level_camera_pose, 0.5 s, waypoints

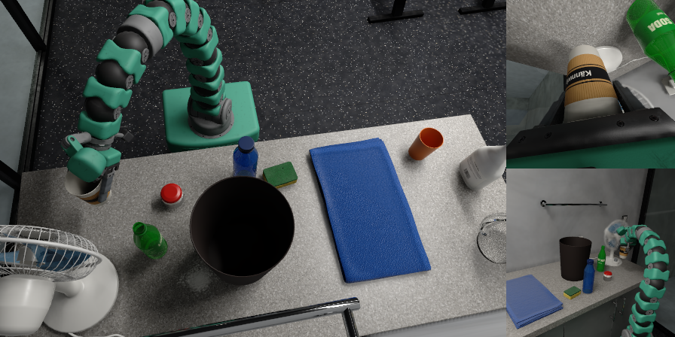R -364 827 330, -31 74 -60, 89 0 -46, 79. Camera 1039, 4 90 43, 100 -4 0
R409707332469574440589500454079

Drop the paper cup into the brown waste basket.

R443678327484568429597500477077
